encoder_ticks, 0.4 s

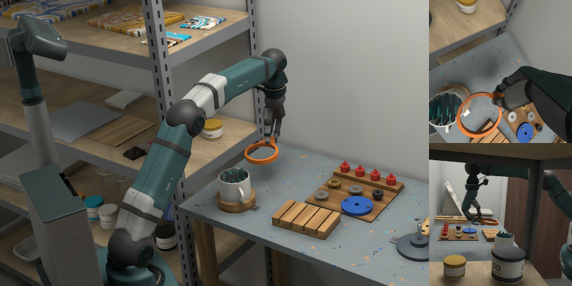R joints -20 36 55 89 -18, 575 192 161, -47 -37 -80, 63 49 -60, 0, tips 15 39 124, 23 54 125, 6 54 125. Torso joints 478. Base. Camera -291 -1327 1074, 37 81 -46, 88 -46 -10
1820,2459,2669,3060,1846,0,15,39,124,23,54,125,6,54,125,478,0,0,2048

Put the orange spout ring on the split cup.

1723,2294,2922,2979,1597,0,16,52,120,23,49,123,5,46,122,478,0,0,2048
